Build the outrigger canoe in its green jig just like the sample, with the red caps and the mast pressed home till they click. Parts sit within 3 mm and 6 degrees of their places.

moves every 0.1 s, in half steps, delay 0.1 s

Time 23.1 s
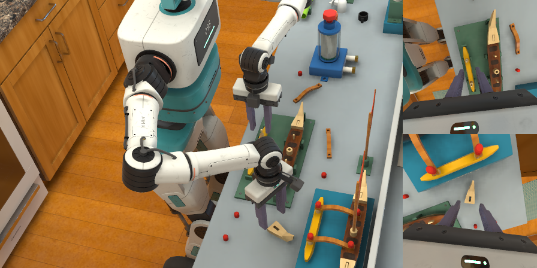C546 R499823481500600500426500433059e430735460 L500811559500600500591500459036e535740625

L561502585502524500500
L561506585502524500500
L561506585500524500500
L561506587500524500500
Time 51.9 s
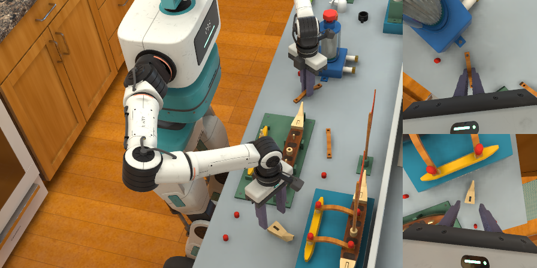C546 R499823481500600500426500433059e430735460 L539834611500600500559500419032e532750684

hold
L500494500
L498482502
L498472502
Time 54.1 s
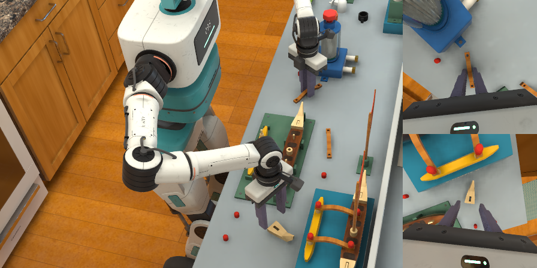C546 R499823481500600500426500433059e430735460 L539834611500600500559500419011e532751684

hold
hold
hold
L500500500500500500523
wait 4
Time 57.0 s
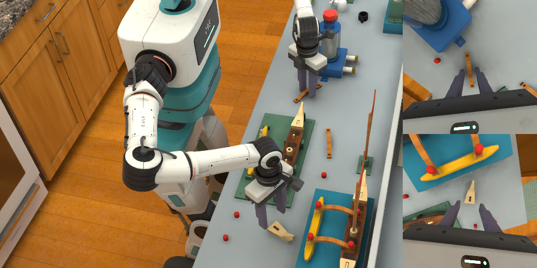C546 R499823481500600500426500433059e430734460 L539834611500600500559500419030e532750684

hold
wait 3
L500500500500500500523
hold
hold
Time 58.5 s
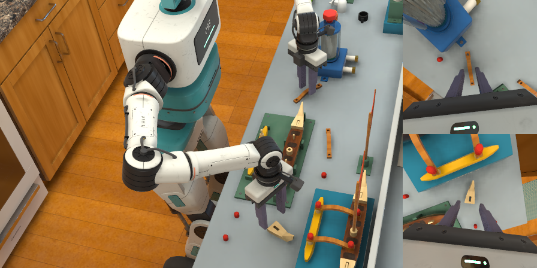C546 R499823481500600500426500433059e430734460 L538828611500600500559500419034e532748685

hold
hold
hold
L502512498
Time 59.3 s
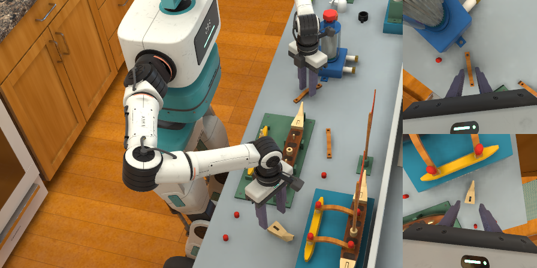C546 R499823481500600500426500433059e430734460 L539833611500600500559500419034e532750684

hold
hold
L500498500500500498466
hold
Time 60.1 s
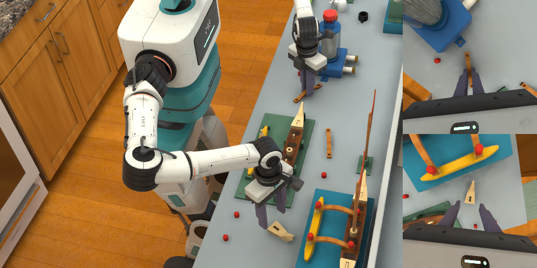C546 R499823481500600500426500433059e430734460 L539834611500600500559500419011e532751684

hold
hold
L500500500500500500523
hold
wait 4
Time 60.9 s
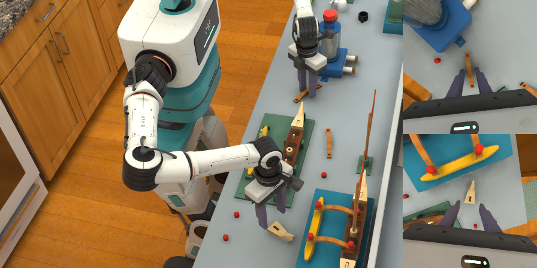C546 R499823481500600500426500433059e430734460 L539834611500600500559500419034e532751684

L500492500
L500480500
L498472502
L496472501
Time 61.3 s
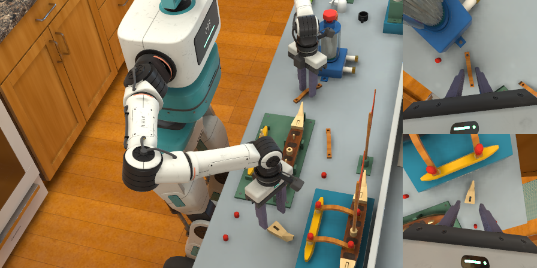C546 R499823481500600500426500433059e430734460 L539831611500600500559500419034e532749685

L498478502
hold
L500498500
hold
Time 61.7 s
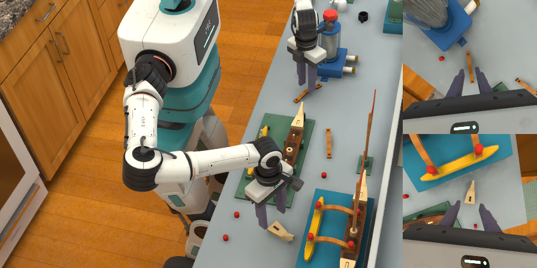C546 R499823481500600500426500433059e430734460 L538827611500600500559500419034e532748685

hold
L502514498
L502526498
L502530498
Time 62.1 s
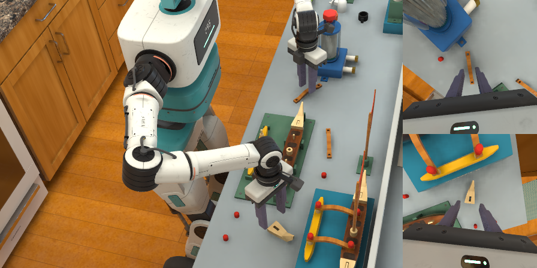C546 R499823481500600500426500433059e430734460 L539830611500600500559500420034e532749685

L502526498
L500518500
L500506500
hold
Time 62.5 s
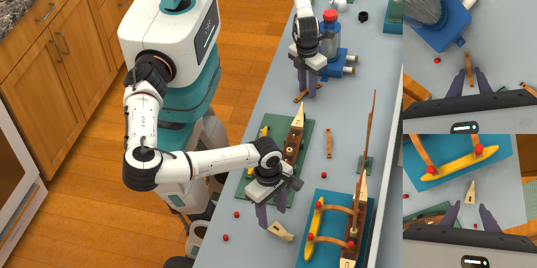C546 R499823481500600500426500433059e430734460 L539834611500600500559500419034e532751684

L500500500500500500466
hold
hold
hold
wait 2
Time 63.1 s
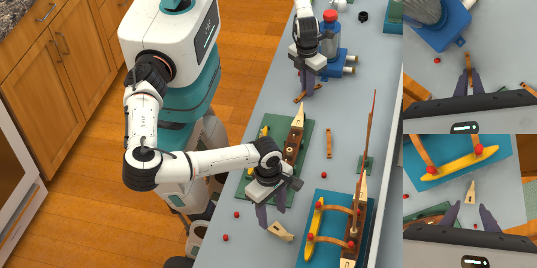C546 R499823481500600500426500433059e430734460 L539834611500600500559500419011e532751684

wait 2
L500498500500500500523
hold
L500500500
hold
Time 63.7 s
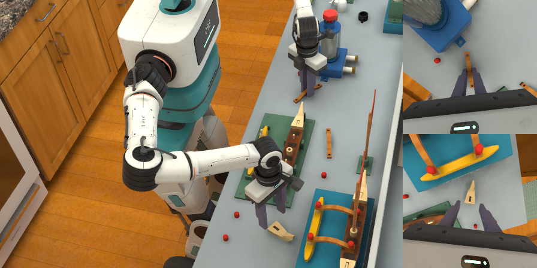C546 R499823481500600500426500433059e430734460 L539834611500600500559500419034e532751684

hold
hold
L500494500
L498480502e502482502
L498472502e501478506
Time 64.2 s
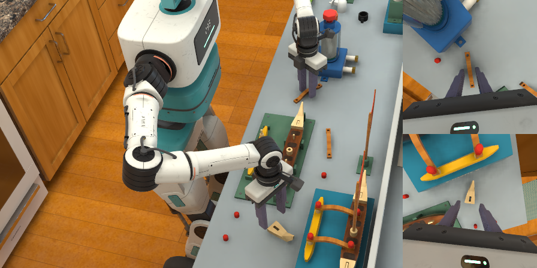C546 R499823481500600499426500433059e430735460 L539832611500600500559500419034e532749684

L498470502
L498476502
hold
hold
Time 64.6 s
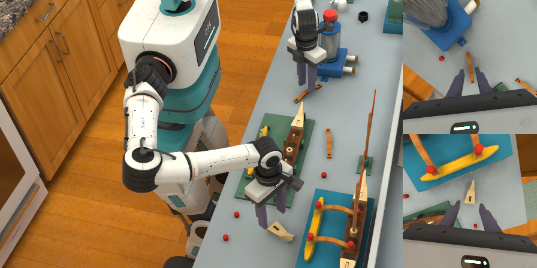C546 R499823481500600500426500433059e430735460 L538827611500600500559500419034e532747685

hold
L502512498
L505526497
L503530496
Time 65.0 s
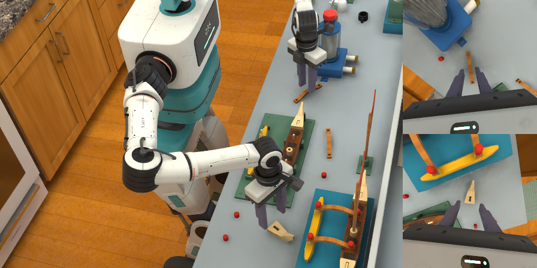C546 R499823481500600500426500433059e430735460 L539830611500600500559500420034e533748685

L502528498
L500516500
hold
L500500498
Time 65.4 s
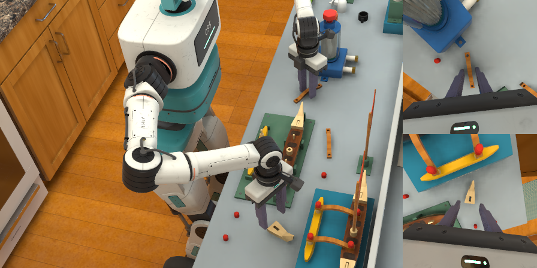C546 R499823481500600500426500433059e430735460 L539834611500600500559500419034e533750684

L500500498500500500466
L500500500
hold
hold
hold
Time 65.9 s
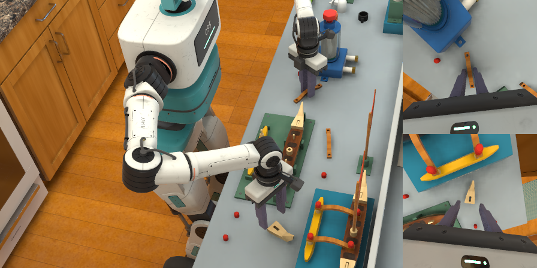C546 R499823481500600500426500433059e430735460 L539834611500600500559500419011e533750684

hold
hold
hold
L500500500500500500523
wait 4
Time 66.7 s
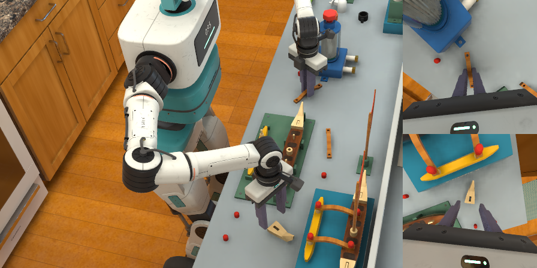C546 R499823481500600500426500433059e430735460 L539834611500600500559500419034e533750684

hold
L500494500
L498482502
L498472502
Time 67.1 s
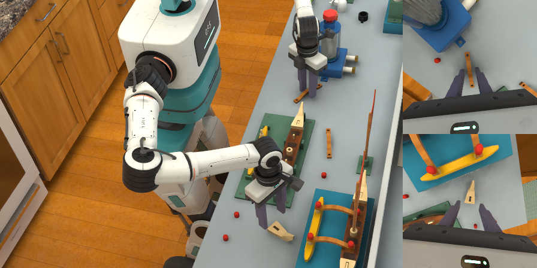C546 R499823481500600500426500433059e430735460 L539832611500600500559500419034e533749684

L498470502
L498478502
L500490502
hold
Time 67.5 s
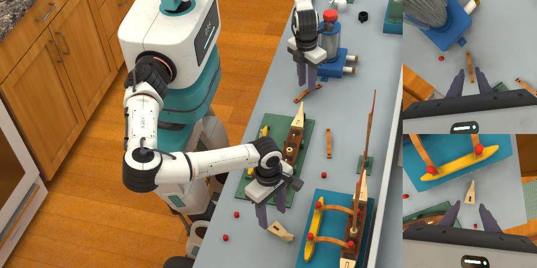C546 R499823481500600500426500433059e430735460 L538827611500600500559500419034e532747685

hold
L502512498
L503526496
L502530498
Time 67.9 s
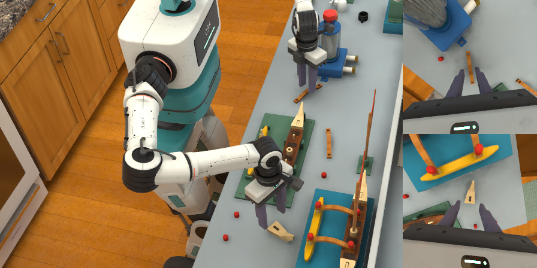C546 R499823481500600500426500433059e430735460 L539830611500600500559500420034e533749684

L502528498
L500516498
L500504500
hold
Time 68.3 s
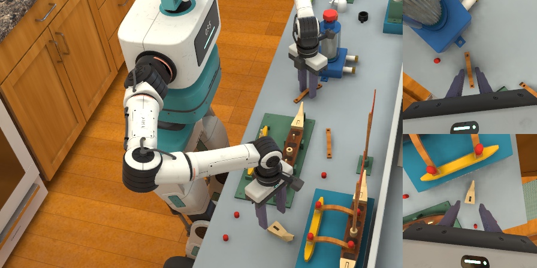C546 R499823481500600500426500433059e430735460 L539834611500600500559500419034e533751684

L500500500498500500466
hold
L500500500500500500500
hold
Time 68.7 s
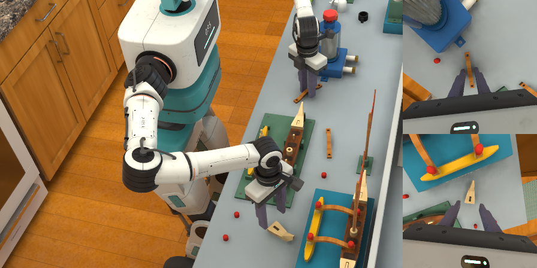C546 R499823481500600500426500433059e430735460 L539834611500600500559500419011e532751684

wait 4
L500500500500500500523
hold
hold
hold
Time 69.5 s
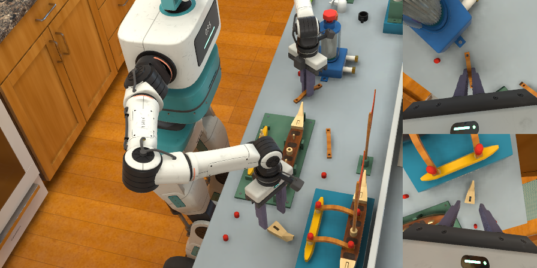C546 R499823481500600500426500433059e430735460 L539834611500600500559500419032e532751684

hold
hold
L500494500
L498482502
L498472502
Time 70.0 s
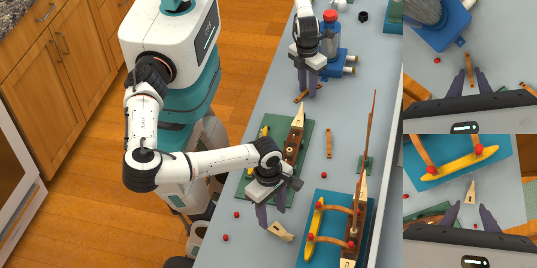C546 R499823481500600500426500433059e430735460 L539833611500600500559500419034e532750685

L498470502
L498478502
L500490502
hold
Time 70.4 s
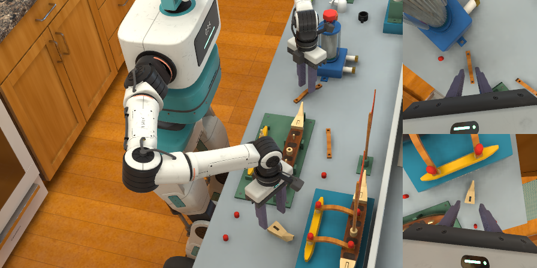C546 R499823481500600500426500433059e430735460 L538827611500600500559500419034e532748685

hold
L502512498
L505524497
L503530496
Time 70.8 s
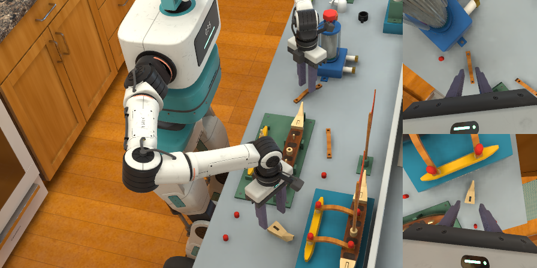C546 R499823481500600500426500433059e430735460 L539829611500600500559500419034e532749685

L500528498
L500518500
hold
hold
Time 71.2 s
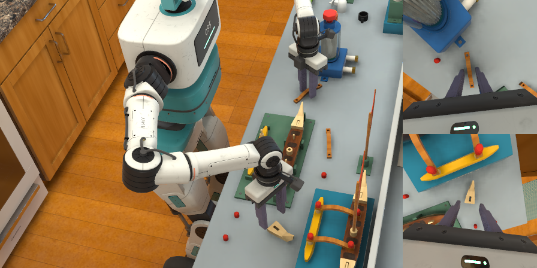C546 R499823481500600500426500433059e430735460 L539834611500600500559500419034e532751684

L500500500500500500466
hold
hold
hold
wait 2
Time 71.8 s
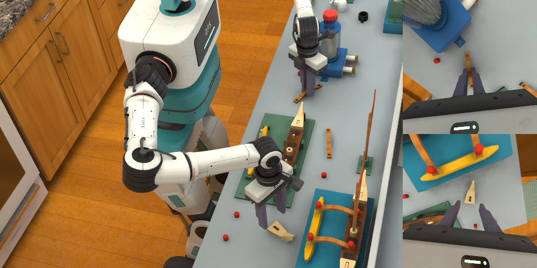C546 R499823481500600500426500433059e430735460 L539834611500600500559500419011e532751684

hold
hold
L500500500500500500523
hold
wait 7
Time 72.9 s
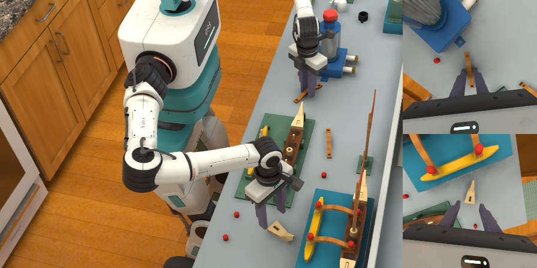C546 R499823481500600500426500433059e430735460 L539834611500600500559500419034e532751684

hold
L498492502
L498480502
L498472502
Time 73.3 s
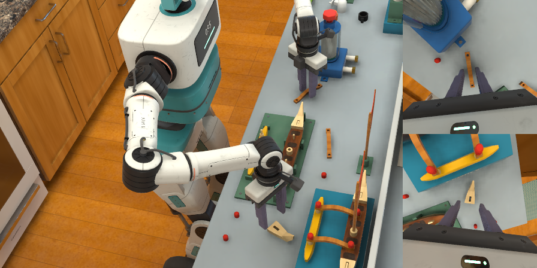C546 R499823481500600500426500433059e430735460 L539832611500600500559500419034e532750685

L498472502
L498478502
L500490502
hold
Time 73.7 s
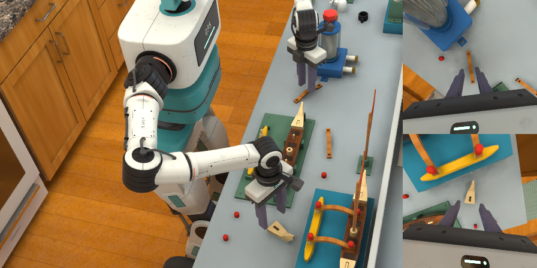C546 R499823481500600500426500433059e430735460 L538827611500600500559500419034e532748686

L500500500
hold
L500506498e501498496
L505518497e504498491
L505528497e504506491
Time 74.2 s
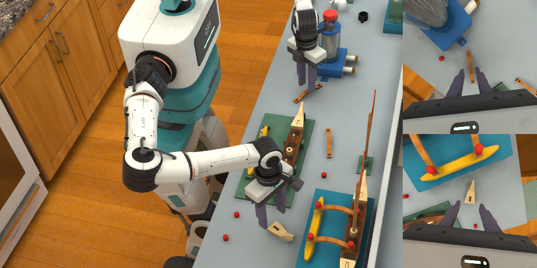C546 R499823481500600499426500433059e430735460 L539828611500600500559500419034e532748685

L502530498e501514494
L500522498e501510496
Le501506496
L500502500
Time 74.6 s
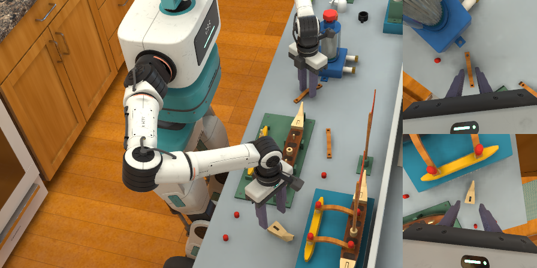C546 R499823481500600499426500433059e430735460 L539834611500600500559500419034e533750684

hold
L500500500500500500466
L500500500
hold
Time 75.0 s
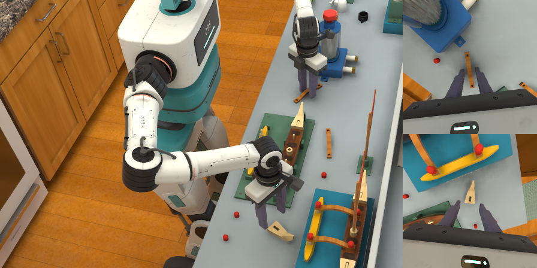C546 R499823481500600500426500433059e430735460 L539834611500600500559500419024e533750684

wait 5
L500500500500500500523
hold
hold
hold
hold
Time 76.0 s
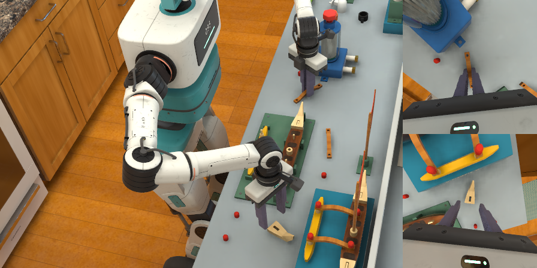C546 R499823481500600500426500433059e430735460 L539834611500600500559500419015e533750684

hold
hold
hold
L500492500
L498480502
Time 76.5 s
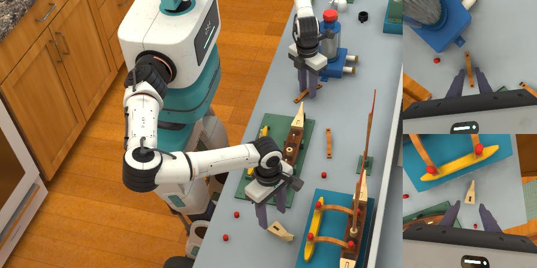C546 R499823481500600500426500433059e430735460 L539834611500600500559500419034e533750684

L497472504
L497472504
L498478502
hold
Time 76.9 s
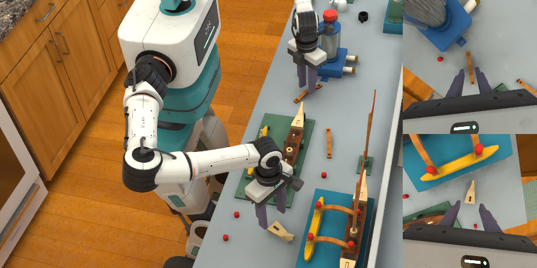C546 R499823481500600500426500433059e430735460 L538828611500600500559500419034e532747685

hold
hold
L502512498
L505526497
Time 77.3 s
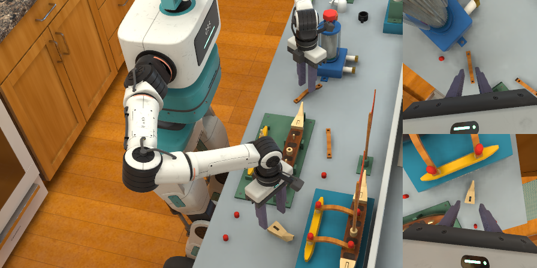C546 R499823481500600500426500433059e430735460 L539827611500600500559500419034e532748685

L502530498
L500528498
L500516500
L500504500
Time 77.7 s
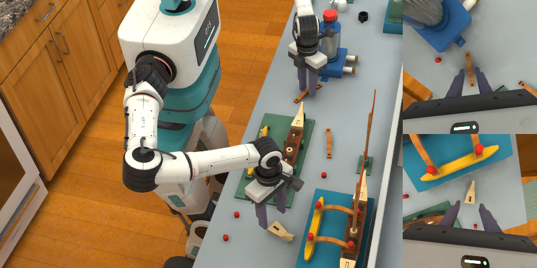C546 R499823481500600500426500433059e430735460 L539834611500600500559500419034e532750684

hold
L500500500500500500466
hold
hold
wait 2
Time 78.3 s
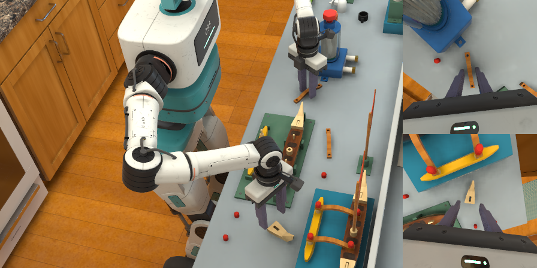C546 R499823481500600500426500433059e430735460 L539834611500600500559500419022e532750684

hold
hold
hold
L500500500500500500523
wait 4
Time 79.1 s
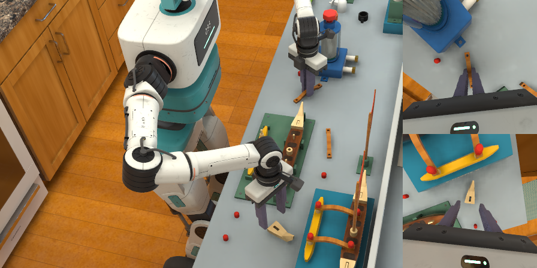C546 R499823481500600500426500433059e430735460 L539834611500600500559500419017e532750684

hold
hold
hold
L500494500
L498482502
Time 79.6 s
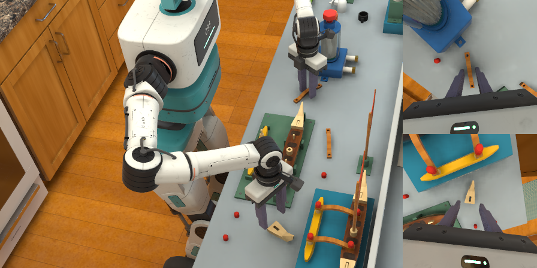C546 R499823481500600500426500433059e430735460 L539833611500600500559500419034e532750684

L498472502
L498470502
L498478502
L500490502
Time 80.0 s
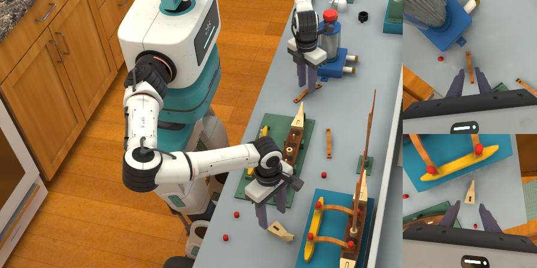C546 R499823481500600500426500433059e430735460 L538828611500600500559500419034e532748685

hold
L500500500
hold
L500506498
L502518498
L504528499
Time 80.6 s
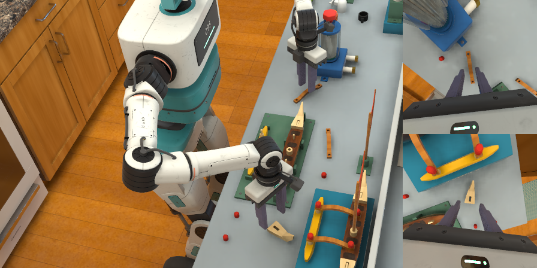C546 R499823481500600500426500433059e430735460 L538828611500600500559500419034e532748685

L502530498
L500524498
hold
hold
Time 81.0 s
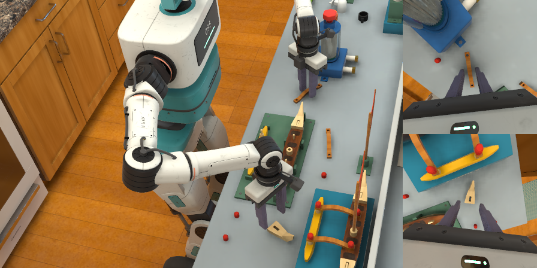C546 R499823481500600500426500433059e430735460 L539834611500600500559500419034e532751684

L498500500500500500466
hold
L500500500
hold
hold
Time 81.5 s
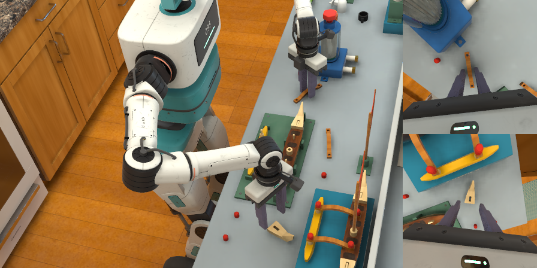C546 R499823481500600500426500433059e430735460 L539834611500600500559500419011e532751684

hold
hold
hold
L500500500500500500523
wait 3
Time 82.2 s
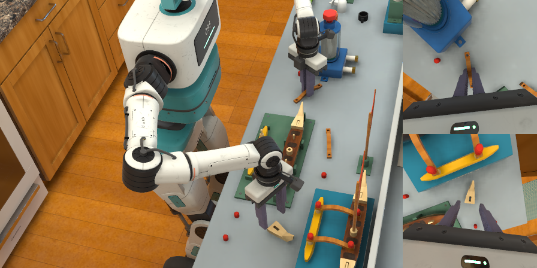C546 R499823481500600500426500433059e430735460 L539834611500600500559500419032e532751684

hold
hold
L500494502
L498482502
L498472502
